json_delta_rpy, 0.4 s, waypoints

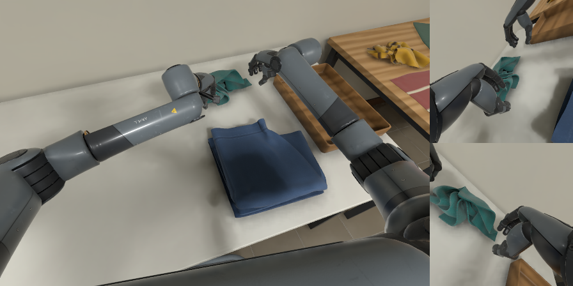R 727 -268 891, 19 7 -98, 92 33 21, 34, tips 17 22 123, 26 72 125, 6 72 125, -15 72 121. L 639 -68 890, 14 -8 -99, -89 44 -16, 34, tips 17 -22 124, 26 -72 125, 6 -73 125, -15 -72 121. Base. Head -9 56. Camera 120 -11 1400, 55 -9 -83, -16 -99 0

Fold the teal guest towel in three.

{"right": {"position": {"x": 3.1, "y": -4.5, "z": -2.7}, "rotation": {"roll": 0.1, "pitch": 0.0, "yaw": 0.2}, "thumb": {"thumb_x": 0.1, "thumb_y": 0.3, "thumb_z": 0.0}, "index": {"index_x": -0.2, "index_y": -0.8, "index_z": -0.1}, "middle": {"middle_x": 0.0, "middle_y": -0.4, "middle_z": -0.1}, "ring": {"ring_x": 0.1, "ring_y": -0.6, "ring_z": 0.0}}, "left": {"position": {"x": 2.4, "y": -7.5, "z": -3.7}, "rotation": {"roll": -0.4, "pitch": -0.3, "yaw": 0.1}, "thumb": {"thumb_x": -0.4, "thumb_y": -0.1, "thumb_z": 0.0}, "index": {"index_x": -0.2, "index_y": 0.8, "index_z": 0.0}, "middle": {"middle_x": 0.0, "middle_y": -0.1, "middle_z": 0.0}, "ring": {"ring_x": 0.1, "ring_y": 0.4, "ring_z": -0.1}}, "head": {"pan": 0.0, "tilt": -0.1}}
